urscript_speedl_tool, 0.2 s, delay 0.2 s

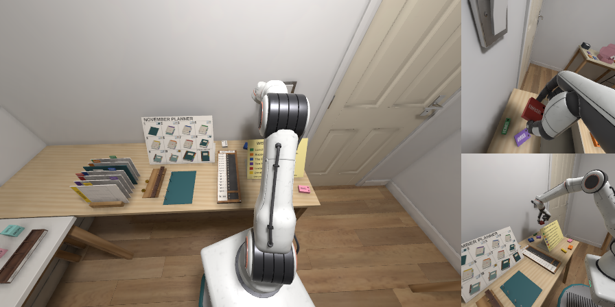R 280 577 771, -1 96 29, 99 6 -15, 35, tips 21 27 176, 21 103 178, 9 64 89, -14 61 79, -31 59 72. Base. Camera 782, 0 73 69, 100 0 0

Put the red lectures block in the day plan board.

speedl(in_tool([-0.089, -0.102, -0.198, -0.14, -0.08, 0.56]), a=5)
rq_move(218)
set_thumb([-0.001, 0.021, -0.001])
set_index([0.002, -0.017, -0.006])
set_middle([0.000, 0.000, 0.000])
set_ring([0.000, 0.000, 0.000])
set_little([0.000, 0.000, 0.000])
set_base([0.000, 0.000, 0.00])
